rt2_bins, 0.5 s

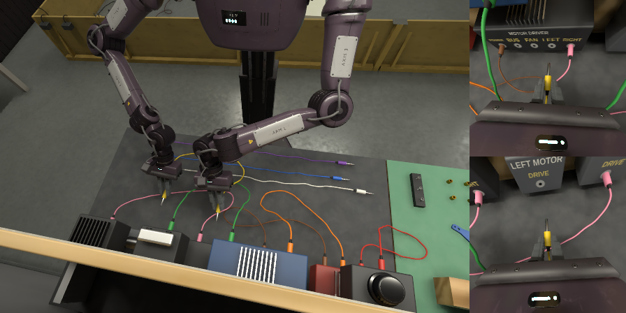R 501 -247 912, 57 -4 -82, -6 -100 1, 13. L 531 -46 947, 57 16 -81, 2 -98 -18, 13. Base. Camera 732 104 1731, -43 -15 -89, -18 98 -7

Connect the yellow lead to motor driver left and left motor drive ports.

0 180 131 124 129 128 139 255 162 131 99 133 128 125 255 128 128 128
